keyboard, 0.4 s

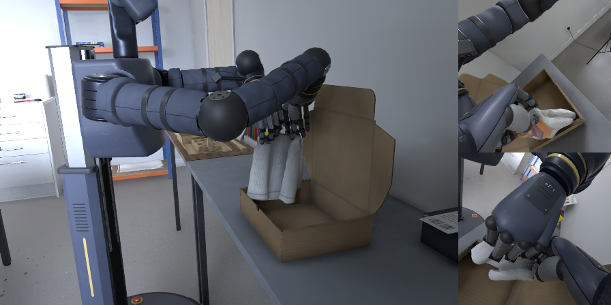R 175 210 967, 8 100 2, -28 0 96, 0, tips 23 49 121, 22 62 127, 4 48 122, -13 49 122, -27 51 109. L 84 210 948, 7 100 6, -28 -4 96, 2, tips 9 -41 123, 21 -56 125, 3 -59 127, -13 -53 121, -27 -52 109. Base. Camera 433, -1 25 97, 100 4 0

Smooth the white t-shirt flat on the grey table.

R> a10 w36 L> a10 w36 k2 l1 x2
